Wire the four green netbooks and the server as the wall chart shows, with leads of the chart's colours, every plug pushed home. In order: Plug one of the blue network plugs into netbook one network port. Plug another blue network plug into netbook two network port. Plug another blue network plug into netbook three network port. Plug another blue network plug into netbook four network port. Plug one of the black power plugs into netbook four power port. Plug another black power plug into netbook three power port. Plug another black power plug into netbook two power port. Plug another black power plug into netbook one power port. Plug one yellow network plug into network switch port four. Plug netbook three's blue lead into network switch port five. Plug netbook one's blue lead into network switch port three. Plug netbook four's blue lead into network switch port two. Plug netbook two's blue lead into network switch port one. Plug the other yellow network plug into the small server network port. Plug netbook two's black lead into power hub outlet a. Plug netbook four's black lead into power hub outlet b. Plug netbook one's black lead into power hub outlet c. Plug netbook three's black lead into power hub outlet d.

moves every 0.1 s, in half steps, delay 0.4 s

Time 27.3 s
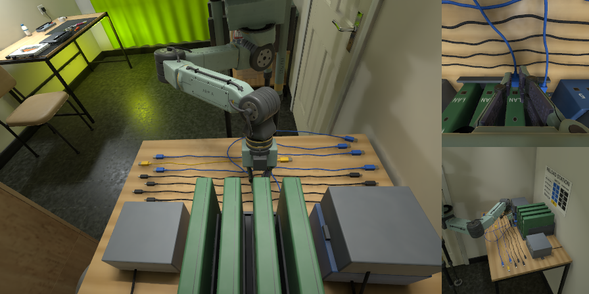C548 R514633326499597474600500494014e453578407

R501500489
R501500489
R499500490
R499500490
R498502488
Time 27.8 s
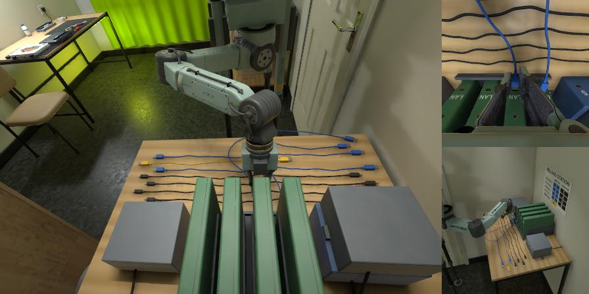C548 R514633323499597474600500494014e454579406

R499502485
R499502485
R499502485
R499502484
R498502482
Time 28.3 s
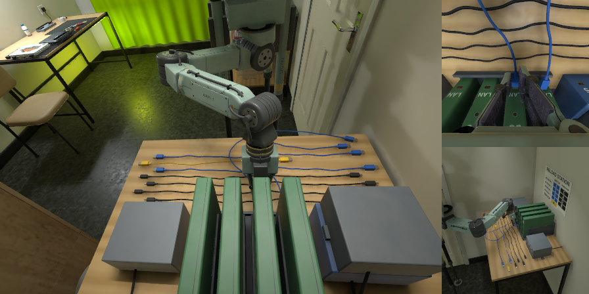C548 R514633320499597475600500494014e455579404

hold
hold
R501502496
R501502502
hold
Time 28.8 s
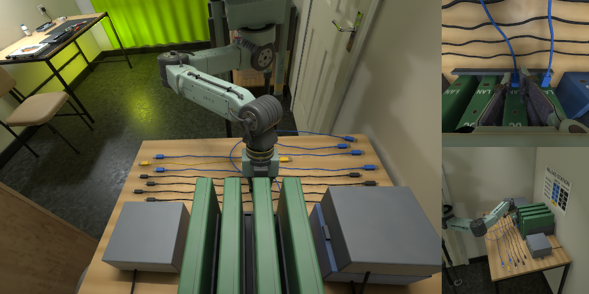C548 R514633318499597476600500494014e456580402

R501502502
Re501492502
hold
hold
R501500502502500499510
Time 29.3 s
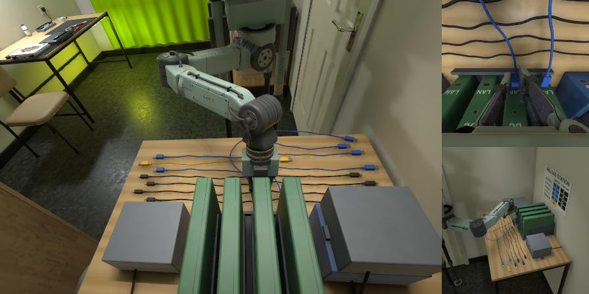C548 R514633318499597474600500494014e456580403

R501500502502500499507
hold
hold
hold
hold
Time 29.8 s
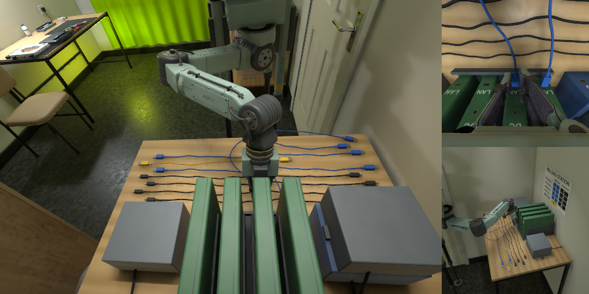C548 R514633318499597474600500494014e456579403

hold
R500500500
R500498500
R499484504
R496470512500502500500
R472458535500514500500
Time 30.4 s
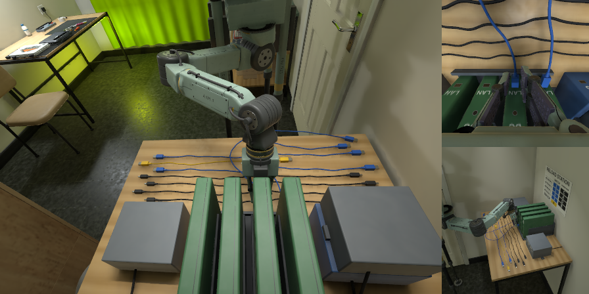C548 R514634319499597474600500494021e456579403

R443456557500530500500
R418466570500544500500e462464580
R406482572500550500500
R398492568501554502500
R398498562502554499500
